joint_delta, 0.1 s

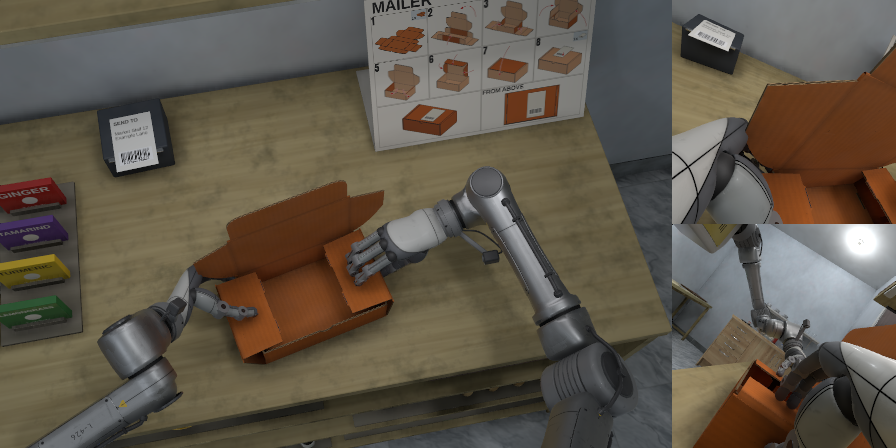R joints 35 41 -22 72 123 -89 -85, 593 -215 74, -11 60 -79, -15 77 62, 45, tips 14 20 134, 25 81 135, 6 81 135, -11 82 131. L joints 34 40 -60 109 27 -38 111, 610 2 76, -6 -85 -52, -95 -11 29, 72, tips 11 -7 134, 25 -95 135, 6 -95 135, -12 -96 131. Torso joints 754. Base. Camera 162 -68 1298, 40 -8 -91, -20 -98 0

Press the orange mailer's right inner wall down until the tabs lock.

R502519466570437545546499t500501500i500500500m500500500r500500500 L494495500496487502498485t501494501i500500500m500500500r500502500 B500500500
